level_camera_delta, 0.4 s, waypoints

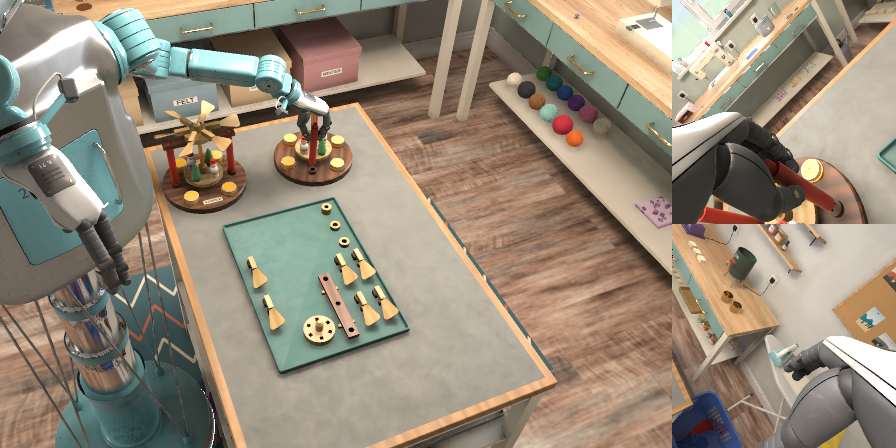R -266 593 500, 0 100 0, 71 0 -71, 96, tips 15 -12 123, 21 106 124, 4 106 125. L -12 1052 1301, 0 100 0, -94 0 -35, 12, tips 16 -34 123, 24 -61 125, 7 -60 124. Base. Camera 1208, 3 73 68, 100 -4 0

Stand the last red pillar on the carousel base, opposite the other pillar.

R500500500 L498500507500500500488t500492497i499505499m500504498 B500500500
